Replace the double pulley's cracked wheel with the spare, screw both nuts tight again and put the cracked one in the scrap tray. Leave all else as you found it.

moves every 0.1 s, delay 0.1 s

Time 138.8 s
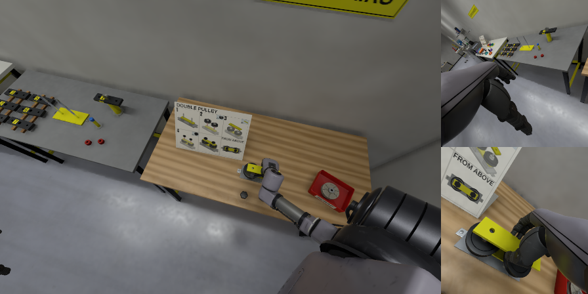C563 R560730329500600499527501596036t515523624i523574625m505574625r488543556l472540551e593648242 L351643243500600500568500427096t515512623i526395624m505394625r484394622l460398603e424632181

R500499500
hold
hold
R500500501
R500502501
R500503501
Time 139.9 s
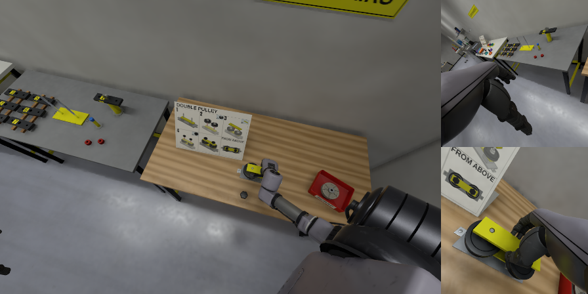C563 R560733329500600500527500596035t515523624i523574625m505574625r488543556l472540551e592649244 L351643243500600500568500427096t515512623i526395624m505394625r484394622l460398603e424632181

R500505501
R500504500
R500504500
R500503500
hold
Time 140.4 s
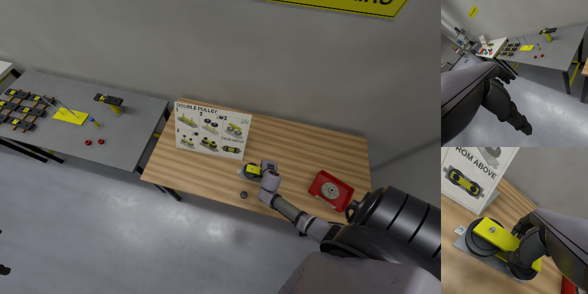C563 R560736330500600500527500596035t516523624i523574625m505574625r488543556l472540551e591649244 L351643243500600500568500427096t515512623i526395624m505394625r484394622l460398603e424632181

hold
Rt504536486i499482495m500480493
R500501500t501516496i499492499m500491498
Rt500499500i500501500m500500501
Rm500501500
Ri500501500
Rt500501500i500501500m500501499
Rt500499500i500502500m500502500
R500499500t500494500i501506500m500506500r500499502l500499502
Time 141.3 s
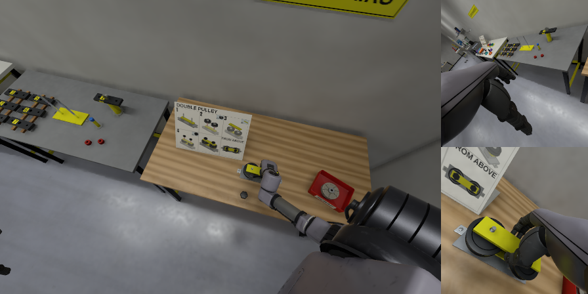C563 R560737330500600500527500596041t516520624i523576625m505576625r488543556l472540551e590650244 L351643243500600500568500427096t515512623i526395624m505394625r484394622l460398603e424632181

R500492500t500488500i501509500m500509500r500499505l501498505
R500484499t500488500i501510500m500510500r500499505l501498506
R501477495t499490500i501510500m500510500r500499506l500499505
R501475488500501500500t499491500i501511500m500510500r500499505l500499503
R503483473500503500500t500490500i501511500m500511500r500499504l500500502
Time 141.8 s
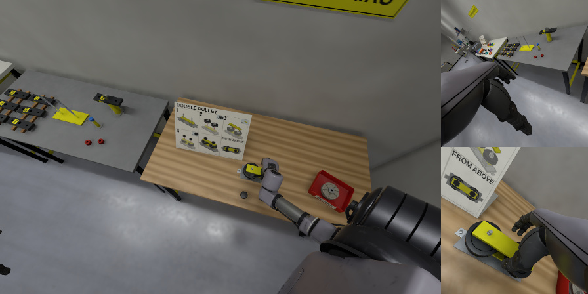C563 R560729328500600500528500596069t515506624i524590625m505590625r489541563l473538558e593648242 L351643243500600500568500427096t515512623i526395624m505394625r484394622l460398603e424632181

R503493459500505500500t500492500
R504500446500506500500m500503500l500500501
R504504443500506500500i500499500
R504510449500506500500i500498500m500499500
R503518464500506500500i500498500
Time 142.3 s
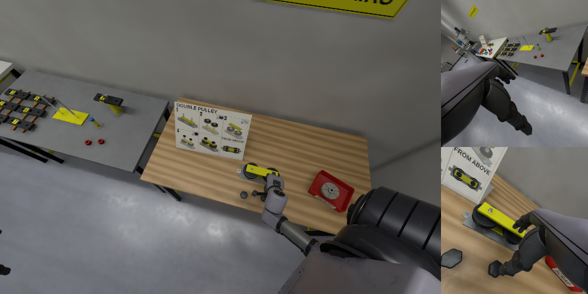C563 R562727304500600500536500593087t515497624i525598625m505598625r489540566l473538559e594643223 L351643243500600500568500427096t515512623i526395624m505394625r484394622l460398603e424632181

R501527482500505500500m500499500
R501534493
R500531499500501500500
R500523500
R500512500
